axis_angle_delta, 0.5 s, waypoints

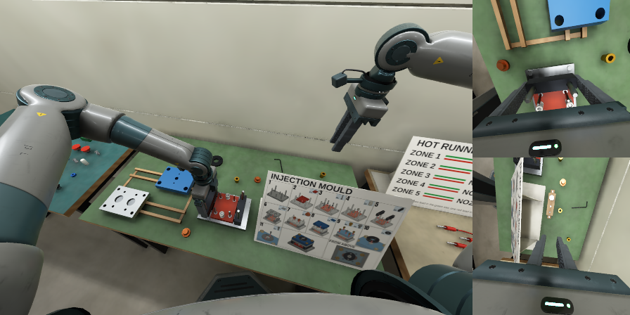R 473 -364 1198, 0 0 -100, 94 -33 0, 28. L 461 73 915, 0 0 -100, 94 -33 0, 120. Base. Camera 136 -9 1542, 67 -7 -74, -10 -100 0

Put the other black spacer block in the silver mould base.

right position: 0.0 0.0 0.0
left position: -0.1 0.1 -1.0; rotation: -0.99 -0.09 -0.07 0.4; gripper: 12.8
base: 0.0 0.0 0.0
